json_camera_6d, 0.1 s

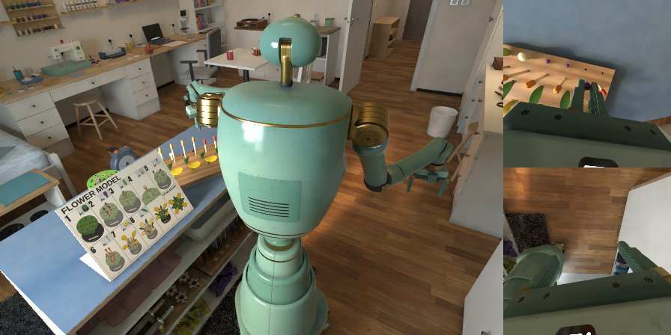R 731 99 1254, 6 82 57, 95 12 -28, 110. L -277 -226 1578, -3 72 69, 84 -35 41, 11. Base. Camera 876, -5 -82 -57
{"right": {"position": [0.731, 0.099, 1.254], "rotation": [0.297, -0.559, 0.774, 0.953, 0.119, -0.280], "gripper": 0.110}, "left": {"position": [-0.277, -0.226, 1.578], "rotation": [-0.536, -0.597, 0.597, 0.843, -0.352, 0.406], "gripper": 0.011}, "base": [0.000, 0.000, 0.000]}

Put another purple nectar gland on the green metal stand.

{"right": {"position": [0.730, 0.099, 1.254], "rotation": [0.297, -0.559, 0.774, 0.953, 0.118, -0.280], "gripper": 0.110}, "left": {"position": [-0.326, -0.209, 1.536], "rotation": [-0.536, -0.591, 0.602, 0.843, -0.348, 0.410], "gripper": 0.000}, "base": [0.000, 0.000, -0.001]}
